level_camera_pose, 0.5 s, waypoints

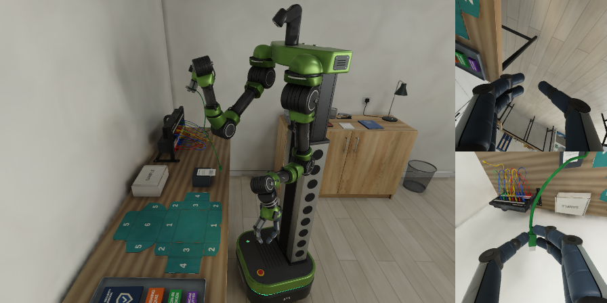R -184 302 1292, -38 76 53, -15 52 -84, 6, tips 0 -11 145, 12 11 147, -12 14 147. L 147 807 751, -24 88 -41, 93 33 16, 22, tips 0 20 146, 12 -19 147, -12 -19 147. Base. Camera 1706, 0 46 89, 100 1 0
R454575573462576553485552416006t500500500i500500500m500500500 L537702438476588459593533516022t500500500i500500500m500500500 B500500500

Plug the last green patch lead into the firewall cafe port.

R467571605470579554457539418000t500515493i500489495m500486495
